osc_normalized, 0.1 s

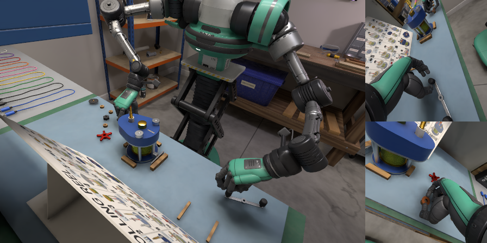R 441 -122 28, 1 11 -99, 100 -1 1, 10, tips 17 29 107, 18 63 108, 7 43 69, -10 41 61, -21 40 55. L 485 350 70, 3 -1 -100, -33 94 -2, 32, tips 15 -23 124, 24 -70 125, 6 -70 125, -10 -40 66, -21 -39 60. Base. Camera 857 358 525, -70 -38 -60, -56 82 12

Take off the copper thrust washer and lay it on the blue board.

[0.000, 0.000, 0.000, 0.000, 0.000, 0.000, 0.84, 0.000, 0.000, 0.000, 0.000, 0.000, 0.000, 0.000, 0.000, 0.000, 0.000, 0.000, 0.000, 0.000, 0.000, 0.000, 0.000, 0.000, 0.000, 0.000, 0.000, 0.000, 0.33, 0.000, 0.000, 0.000, 0.000, 0.000, 0.000, 0.000, 0.000, 0.000, 0.000, 0.000, 0.000, 0.000, 0.000, 0.000, 0.000, 0.000, 0.000]
